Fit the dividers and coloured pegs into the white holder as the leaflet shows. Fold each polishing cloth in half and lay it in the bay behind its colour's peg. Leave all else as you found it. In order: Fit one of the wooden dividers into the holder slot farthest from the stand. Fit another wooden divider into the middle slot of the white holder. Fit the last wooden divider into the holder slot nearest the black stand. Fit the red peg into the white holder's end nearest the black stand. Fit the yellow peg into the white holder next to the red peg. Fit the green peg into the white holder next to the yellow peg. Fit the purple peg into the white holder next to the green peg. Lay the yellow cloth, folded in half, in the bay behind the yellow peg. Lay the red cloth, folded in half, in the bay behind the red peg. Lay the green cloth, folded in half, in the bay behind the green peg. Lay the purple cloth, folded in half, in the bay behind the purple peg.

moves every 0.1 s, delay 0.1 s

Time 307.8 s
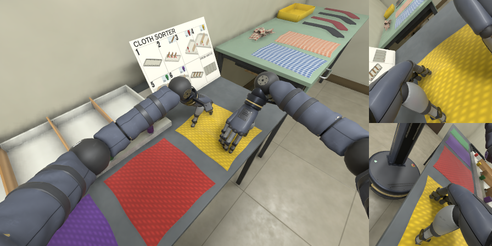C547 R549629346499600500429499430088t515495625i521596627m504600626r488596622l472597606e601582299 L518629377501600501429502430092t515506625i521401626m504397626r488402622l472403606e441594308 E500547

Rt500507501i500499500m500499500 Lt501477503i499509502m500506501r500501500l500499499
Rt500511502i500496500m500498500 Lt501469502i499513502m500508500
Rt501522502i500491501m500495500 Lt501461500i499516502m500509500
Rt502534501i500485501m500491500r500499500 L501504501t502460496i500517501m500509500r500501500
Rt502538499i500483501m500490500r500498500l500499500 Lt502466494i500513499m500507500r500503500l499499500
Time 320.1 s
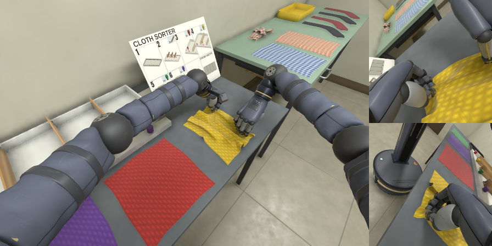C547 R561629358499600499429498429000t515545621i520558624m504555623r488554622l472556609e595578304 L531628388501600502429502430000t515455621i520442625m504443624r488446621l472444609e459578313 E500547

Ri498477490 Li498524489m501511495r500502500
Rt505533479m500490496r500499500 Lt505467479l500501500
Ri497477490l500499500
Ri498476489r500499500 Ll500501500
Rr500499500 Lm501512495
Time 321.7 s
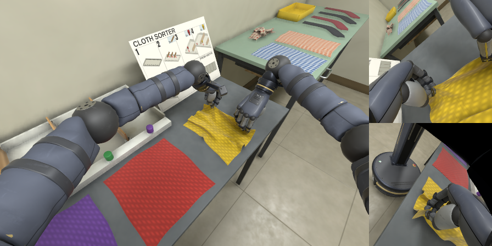C547 R558619355499600499429499429000t516546621i522557625m505554624r488551622l472553609e598576303 L528619385501600502429502430000t515454621i519442626m504444625r488449621l472447609e450571316 E500547

R498497499
hold
hold
hold
hold
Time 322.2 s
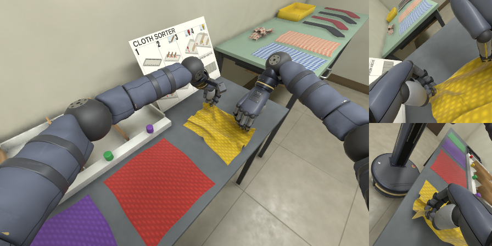C547 R557617354499600499429498429000t516546621i522557625m505554624r488551622l472553609e599575302 L527617384501600502429502430000t516454622i521441626m505444625r488449621l472447609e447570316 E500547

hold
hold
R498498498e503495500 L498498498
R496494496e505492499 L496495496
R494490493e507491498 L493490494
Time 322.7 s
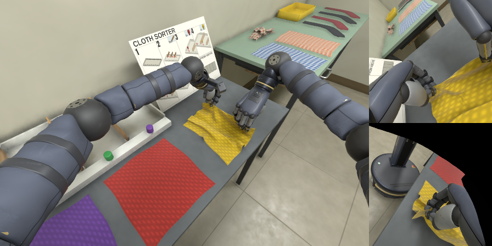C547 R556616353499600499429498429000t516546621i522557625m505554624r488551622l472553609e599575302 L527616383501600501429502430000t516454622i521441626m505444625r488449621l472447609e447570316 E500547

R491487491 L491486491501500501500
R489483488501500501500 L487483488
R486480486 L485480486500500501500
R486479485 L485479485500500502500
R486479485 L485479485501500502500
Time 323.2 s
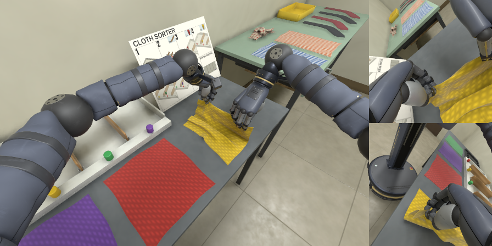C547 R550607347498600500429499429000t516546621i522557625m505554624r488551622l472553609e603571301 L521607378500600503429502429000t516454622i521441626m505444625r488449621l472447609e437567316 E500547

R486480485501501501500 L485480486
R486479486 L485480486500500501500e480487498
R486479486 L485479486501500502500
R486479486 L484478486501500502500
R485479486501500501500 L484479487501500502500
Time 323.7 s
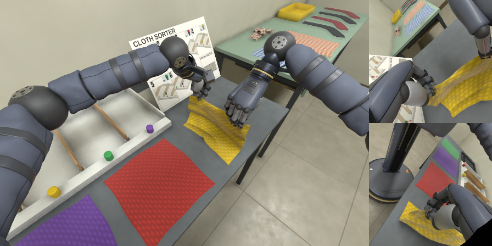C547 R543596340498600501429499430000t516546621i522557625m505554624r488551622l472553609e605569300 L512596370497600505429501429000t516454622i521441626m505444625r488449621l472447609e426561316 E500547

R485478488e500490502 L484478488501500502500
R486477490501500501500 L484478490501500502500
R485476492501500501500 L484476493502500503500
R485477493501500502500 L484476494503500503500
R485477494501500502500 L484477495503500503500
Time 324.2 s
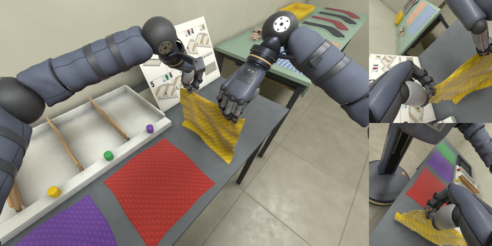C547 R534584334496600503429500430000t516546621i522557625m505554624r488551622l472553609e603564302 L504584364493599508429501429000t516454622i521441626m505444625r488449621l472447609e418555314 E500547

R487479495501500501500 L486480496502500503500
R489482496501500501500 L488482498502500503500
R492488497501500501500 L492488498
R496493498501500501500 L495492499501500501500
R498497499
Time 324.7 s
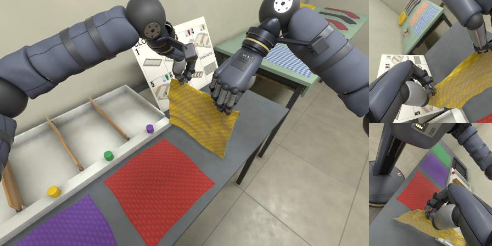C547 R528575332494600506429500430000t516546621i522557625m505554624r488551622l472553609e600560305 L498575362489599512429501429000t516454622i521441626m505444625r488449621l472447609e414550312 E500547

hold
hold
R501500500
hold
hold
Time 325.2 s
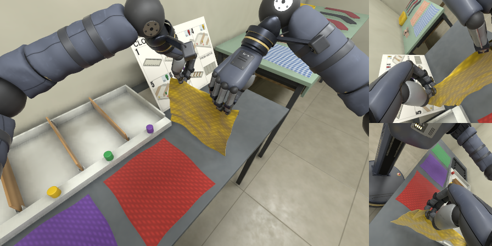C547 R528574332494600506429499430000t516546621i522557625m505554624r488551622l472553609e600560305 L497574362489599513429501429000t516454622i521441626m505444625r488449621l472447609e413549312 E500547

R500496500e501494500 L499496500e499494500
R500489500e501487500 L499489500e499486500
R501481499e501480500 L499481500e500480500
R501476499e500478500 L500475500e501478500
R500475500e499478501 L500474500e501477500
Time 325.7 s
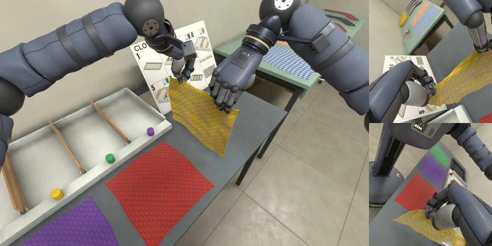C547 R528573332494600506429500430000t516546621i522557625m505554624r488551622l472553609e600560305 L497574362489599512429501429000t516454622i521441626m505444625r488449621l472447609e413549312 E500547

R500479500e499480501 L500479500e500480500
R500482499e500482500 L499483500e500482500
R500482499e500482500 L500483500e500483500
R500483499e500483500 L500483500e500483500
R500488500e501485499 L500488500e499485500
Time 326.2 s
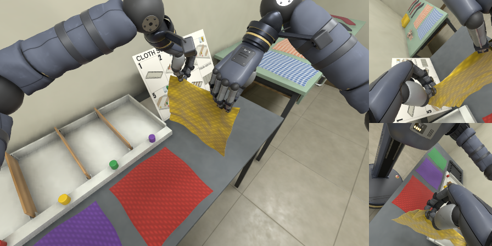C547 R528572332494600506429500430000t516546621i522557625m505554624r488551622l472553609e600559305 L497572362489599512429501429000t516454622i521441626m505444625r488449621l472447609e413548312 E500547

hold
hold
hold
hold
hold
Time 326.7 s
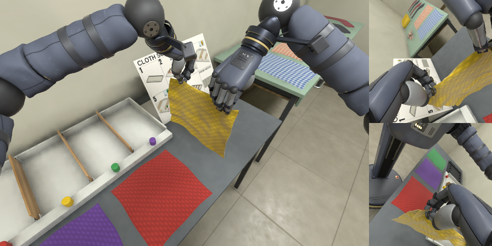C547 R528574332494600506429499430000t516546621i522557625m505554624r488551622l472553609e600560305 L497574362489599512429501429000t516454622i521441626m505444625r488449621l472447609e413549311 E500547

hold
hold
hold
hold
hold
hold
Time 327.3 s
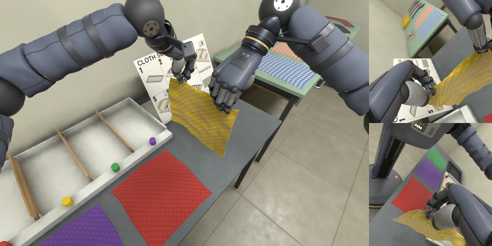C547 R528574332494600506429499430000t516546621i522557625m505554624r488551622l472553609e600560305 L497574362489599512429501429000t516454622i521441626m505444625r488449621l472447609e413549312 E500547

R500503497 L499504498
R499509494 L498509495
R498516489499500499500 L497516491499500499500
R497521486 L496521487498500499500
R496525483 L495526485498500499500
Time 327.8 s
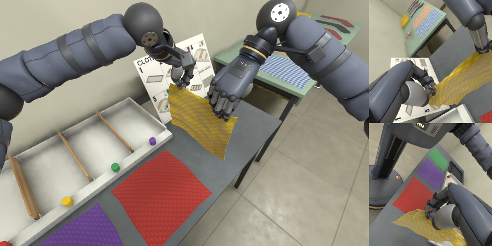C547 R527579329495600505429500430000t516546621i522557625m505554624r488551622l472553609e601562304 L496579359489599512429501429000t516454622i521441626m505444625r488449621l472447609e411551311 E500547

R496527482499500499500 L496527485498500498500
R498527484 L496527485498500498500
R499526486e508510492 L498527488498500499500
R502524493 L501525494498500499500
R507521500499500499500 L505521501
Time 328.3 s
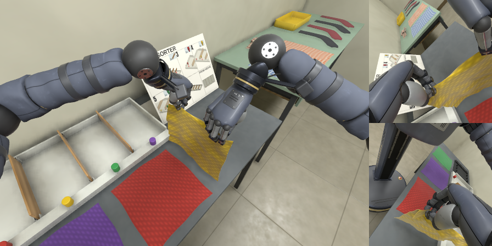C547 R526593321496600504429500429000t516546621i522557625m505554624r488551622l472553609e605569300 L495593352492599508429500430000t516454622i521441626m505444625r488449621l472447609e406559308 E500547

R510519506 L509519508
R513518511 L512518512499500500500
R514516512 L512517514e512504505
R514516512 L512516514
R513516512500500499500 L512515513500499499500
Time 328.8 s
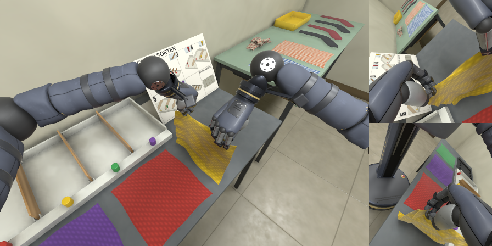C547 R532603326497600503429500430000t516546621i522557625m505554624r488552622l472553609e607573297 L501603357493600506429499430000t516454622i521441626m505444625r488449621l472447609e410564310 E500547

R513516513 L512517513
R513516513 L512517514500500499500
R514517513499500500500 L512516514
R514517512 L512516514
R513516512500500499500 L513516514500500499500
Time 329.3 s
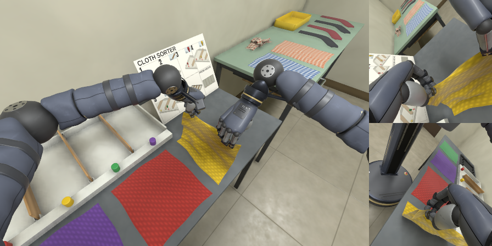C547 R539612333497600502429499430000t516546621i522557625m505554624r488551622l472553609e607576296 L508612364494600506429500430000t516454622i521441626m505444625r488449621l472447609e418569312 E500547

R513516513500500499500 L512516514499500499500
R513516513 L511517514
R514516512 L512517513
R514516512499500499500 L513516513
R514517513 L512516514500499499500
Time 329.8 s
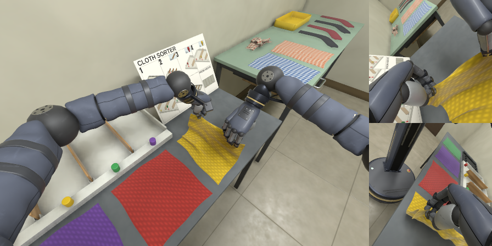C547 R546621340498600502429500430000t516546621i522557625m505554624r488551622l472553609e607578296 L515621371495600505429499430000t516454622i521441626m505444625r488449621l472447609e428573314 E500547

R513517513 L512516514
R513516512 L512516514
R513516512 L512516514500500500500
R514517513500500499500 L512517513
R514517513 L512516513500500499500
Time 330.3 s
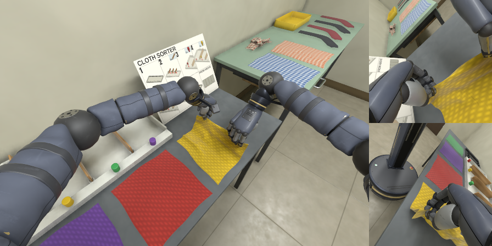C547 R553630347498600501429500430000t516546621i522557625m505554624r488551622l472553609e604580297 L522630378495600504429499429000t516454622i521441626m505444625r488449621l472447609e439577314 E500547

R513516512 L512516514
R513516512500500499500 L512516514500500499500
R513515512 L512515513
R512514511 L510514512
R509511508 L508510509500500500500
